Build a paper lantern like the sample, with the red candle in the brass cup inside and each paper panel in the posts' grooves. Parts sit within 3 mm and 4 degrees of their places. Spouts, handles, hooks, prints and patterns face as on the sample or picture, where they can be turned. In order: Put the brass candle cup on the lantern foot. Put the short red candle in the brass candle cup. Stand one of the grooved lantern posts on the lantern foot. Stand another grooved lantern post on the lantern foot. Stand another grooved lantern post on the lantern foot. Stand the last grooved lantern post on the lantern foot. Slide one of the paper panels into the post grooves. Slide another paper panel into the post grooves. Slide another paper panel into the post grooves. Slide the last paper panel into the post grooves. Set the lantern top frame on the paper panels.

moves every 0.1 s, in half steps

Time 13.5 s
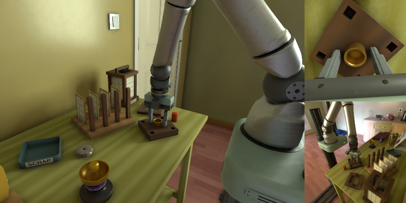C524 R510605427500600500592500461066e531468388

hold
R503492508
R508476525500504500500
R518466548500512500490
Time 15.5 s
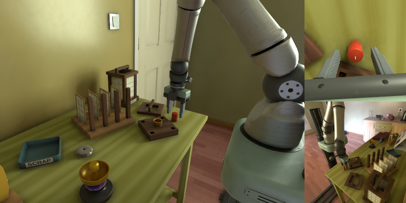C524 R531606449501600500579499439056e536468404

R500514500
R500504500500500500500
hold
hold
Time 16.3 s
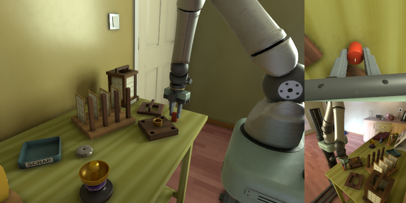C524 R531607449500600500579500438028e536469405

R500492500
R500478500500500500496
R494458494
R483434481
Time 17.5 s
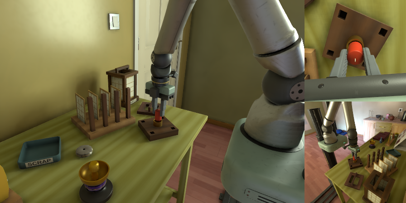C524 R510594427500600500579500438028e536462380

R498502498
R500500500
hold
R500502500
R500506500
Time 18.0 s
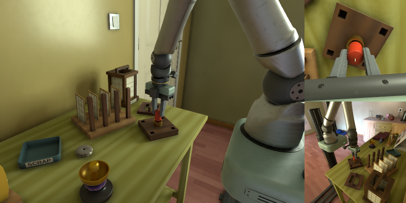C524 R510594427500600500579500438028e536462380

R500510500
R500514500
R500518500
R500522500
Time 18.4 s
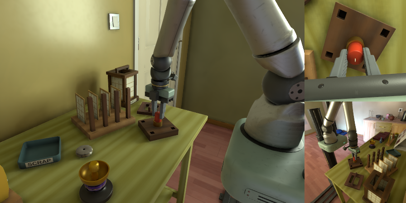C524 R510597427500600500579500438028e534464382

R500520500
R500514500
hold
R500502500
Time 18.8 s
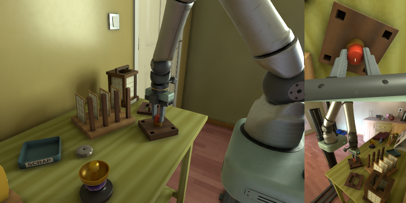C524 R510600427500600500579500438028e532465383

hold
hold
R500502500500500500529
hold
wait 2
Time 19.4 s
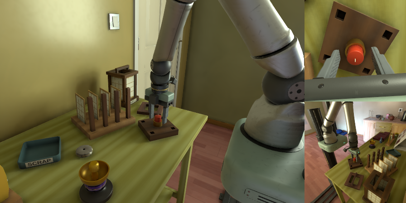C524 R510601427500600500579500438057e532466383

R500492500
R500478500
R498454502
R492428503e535470463
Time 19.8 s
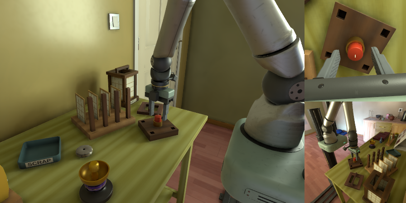C524 R510595427500600500579500438057e535463381

R475408510
R450396520500502500500
R429402533500506500484
R411420541500506500500
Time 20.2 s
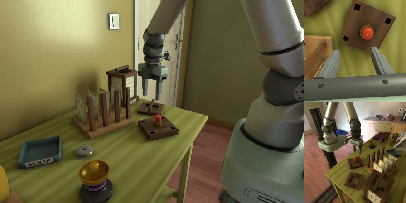C524 R500574432500600500578500437049e541458375

R402446544500506498500
R406472543500506498500
R423492534500504500500
R448502524500502502500
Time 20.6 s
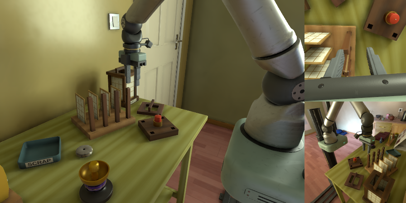C524 R481566440501600500575499434041e531466377

R473504512
R490504503
hold
R500500500
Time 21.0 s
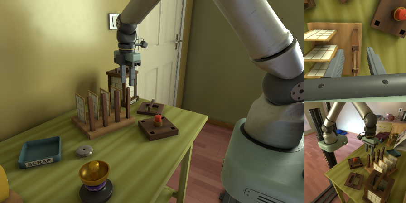C524 R477567442500600500575500434041e528468379

hold
R500508500
R500524500
R500544500
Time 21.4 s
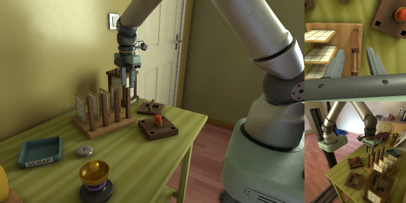C524 R477570442500600500575500434041e528469379

R500560500500502500500
R502560500
R500544500
R500524500500500500460
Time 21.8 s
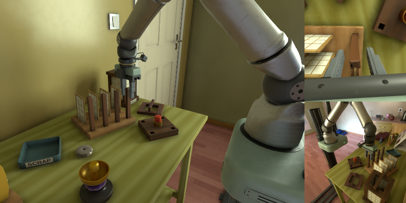C524 R477581442500600500574500433040e523473381

hold
hold
hold
R500492500
R500476500
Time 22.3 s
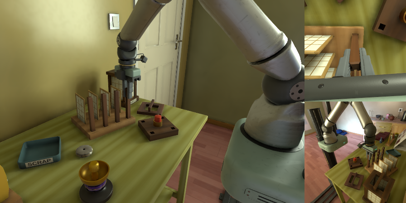C524 R477582442500600500574500433015e523474381

R500460500
R502448500500498500500e517482487
R514452501500488500500
R532474501500472500500
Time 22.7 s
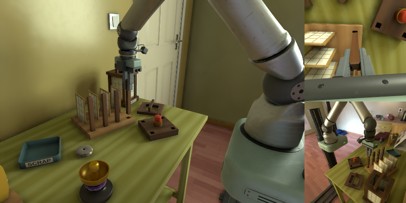C524 R478572442500600500577500436015e527469379

R556492502500454500500
R578498502500434500500
R590498501500422500500
R596500504500420500500
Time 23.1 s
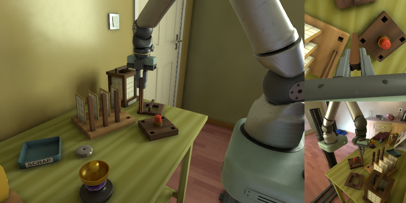C524 R494570442500600500597501477015e539460383

R592504503500420498500
R588508503500424498500
R572516502500438498500
R548524500500458500500
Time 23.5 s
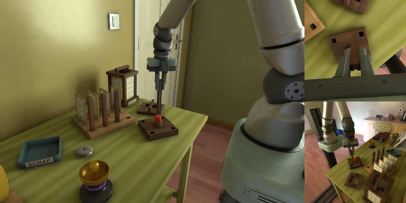C524 R511572443500600501596500527015e552454387

R524524500500476500500
R510512501
hold
hold
R500502500
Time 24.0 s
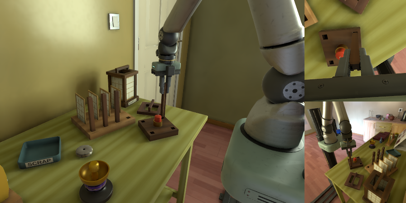C524 R516576443500600501591500542015e552454389

R500508500
R500512500
R500516500
R500526500
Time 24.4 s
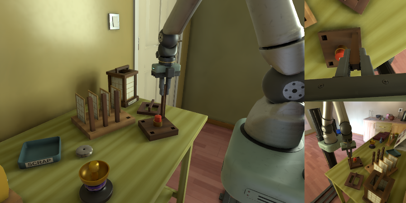C524 R516578443500600501591500542015e551455390

R500534500
R500534500
R500528500
R500526500
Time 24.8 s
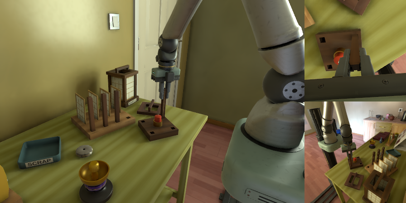C524 R516582443499600501591500542016e548456391

R500522500
hold
hold
R502512498
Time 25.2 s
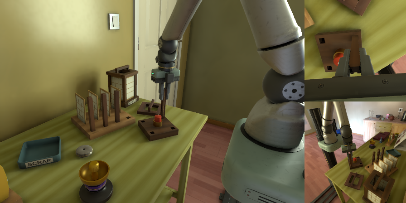C524 R516583443499600501591500542015e548457392

R502506496498500498525
hold
hold
hold
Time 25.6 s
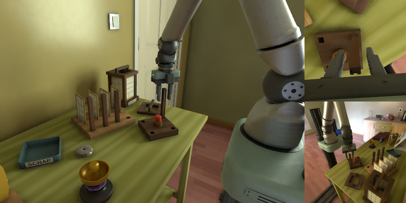C524 R517584443500600500591500542040e547457392

R500496502
R500482502
R500460500
R500428498
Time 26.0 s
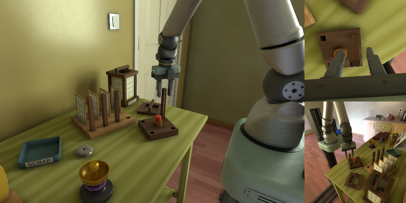C524 R517577443500600500591500542040e550455390

R494402498
R476398494500498500500
R451412490500494500500
R417444483500490500500
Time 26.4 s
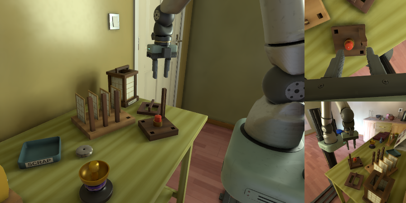C524 R509557441500600501590500544040e560450384

R391472477500488500500e445520490
R378494474500488500500
R376506474500488500500
R381530477500488500500
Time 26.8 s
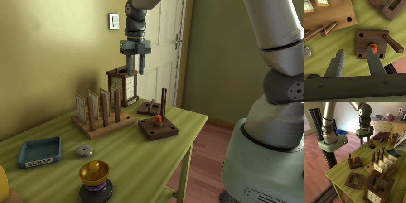C524 R483556436500600501585499552040e546456383

R389552477500488500500
R419554482500490502500
R449544490500494502500
R476524496
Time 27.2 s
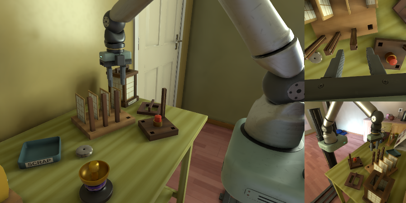C524 R467566432501600500582499557040e532466384

hold
hold
hold
R500518500
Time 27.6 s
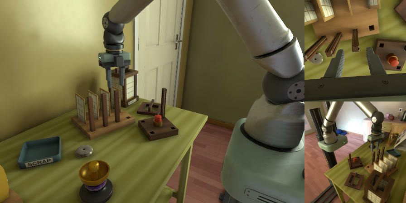C524 R467567432500600500582500557040e531466384

R502536500
R500556500
R500564500
R502552502
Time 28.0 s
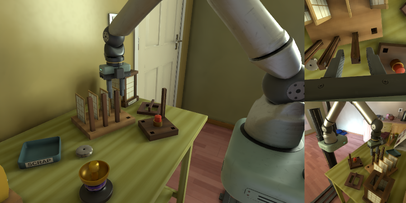C524 R467578432500600500582500557040e527470385

R502532502500500500460
R500516498
hold
hold
R500498500
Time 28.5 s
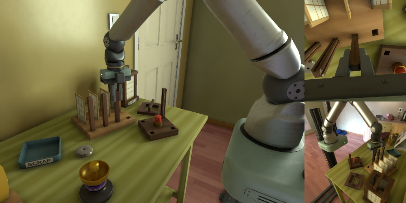C524 R467582432500600500582500557015e526472386

R500484500
R500462500
R500430498
R506406494500496500500
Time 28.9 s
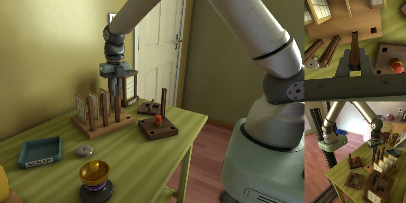C524 R467574432500600500582500558015e529468385

R525408482500482500500
R549428468500464500500
R574458450500446500500
R593482441500432500500
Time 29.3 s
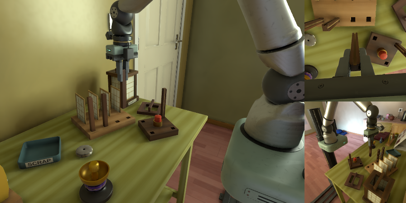C524 R477558425499600501564500577015e545457381

R604496448500426498500
R611502463500424498500
R616514483498424498500
R616532499498424498500
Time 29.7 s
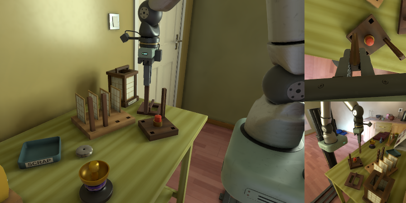C524 R498558417499600501519500598015e566448380

R611560513500426498500
R605578520500434500500
R581568520500450500500
R551546516500468498500
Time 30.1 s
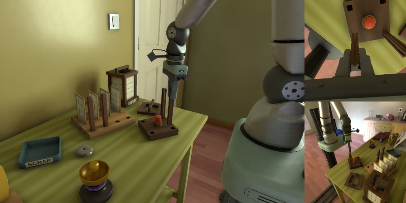C524 R523573421499600500465500594015e571447383

R523522508502484498500
hold
R500500500500500500500
hold
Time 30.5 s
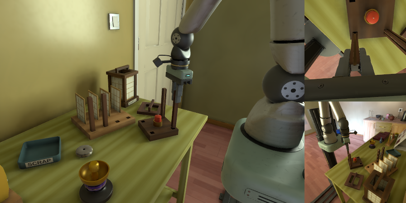C524 R526576422500600500458500591015e570447384

hold
R500502500
R498508500
R498512500
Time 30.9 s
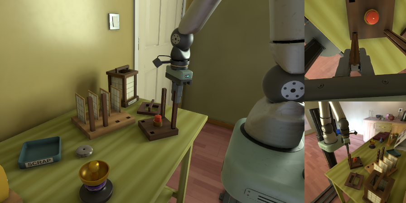C524 R526576422500600500458500591015e569447384

R500516500
R502524500
R500534498e467510507
R500536498
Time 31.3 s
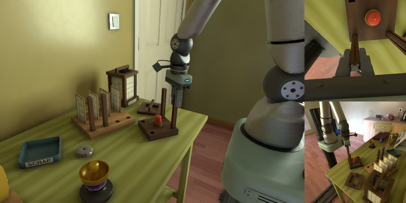C524 R526581422500600500458500591015e564449386

R500530498
R502526498
hold
hold
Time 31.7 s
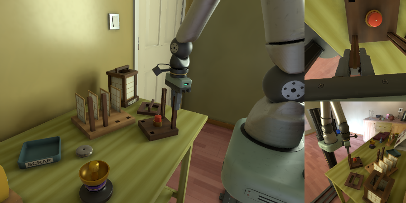C524 R526583422500600500458500591015e562449386

hold
R502510498
R502508498500500500525
R502506498
hold
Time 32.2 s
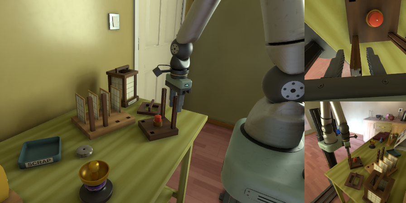C524 R526584421500600500458500591040e562450386

hold
R498498498
R486486495500498500500
R471468488500496500500
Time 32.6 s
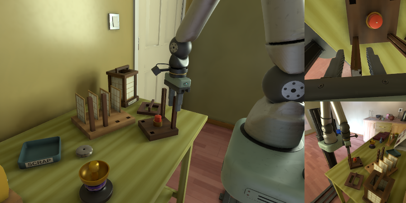C524 R525583421500600500458500591040e562449386

R444444478500494500500
R418428470500490500500
R402434468500488500500
R396454474500488500500
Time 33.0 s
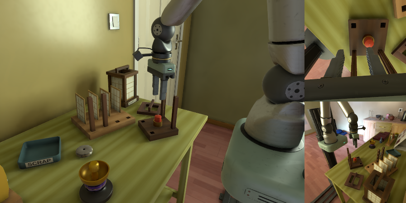C524 R509569415500600500452500588040e565448381

R391478481500486500500
R392494492500486500500
R393500504500486500500
R394500516500486500500
